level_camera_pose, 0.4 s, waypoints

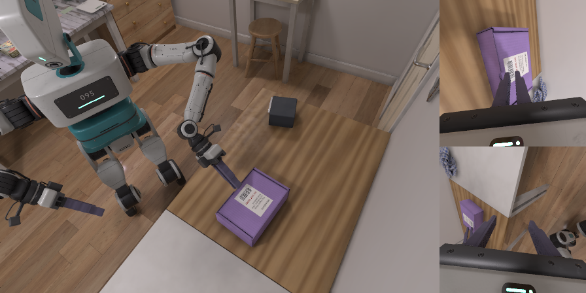R -490 778 338, 61 79 2, -73 55 40, 80. L -25 839 439, 59 64 -49, 49 -77 -41, 12. Base. Camera 1728, -8 81 59, 100 10 0
R378695335561579502427555540080 L494710360559564451549423459012 B500500500

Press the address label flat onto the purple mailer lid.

L499713357552574457557433453000
